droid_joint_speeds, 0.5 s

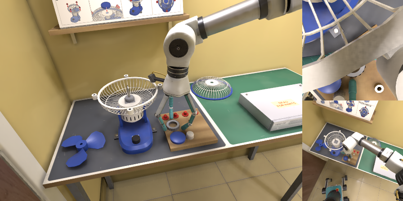R joints 69 52 -93 89 -105 66 -47, 521 -246 30, 7 2 -100, -5 -100 -3, 60, tips 0 -36 200, 32 18 200, -32 18 199. Torso joints 419. Base. Camera 182 63 454, 69 -45 -57, -59 -80 -8

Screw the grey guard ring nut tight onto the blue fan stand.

[0.00, 0.00, 0.00, -0.01, 0.00, 0.00, -0.01, 0.72, 0.000, 0.012, 0.000, -0.010, -0.006, 0.000, 0.008, -0.004, 0.000, 0.000, 0.000, 0.000, 0.000]
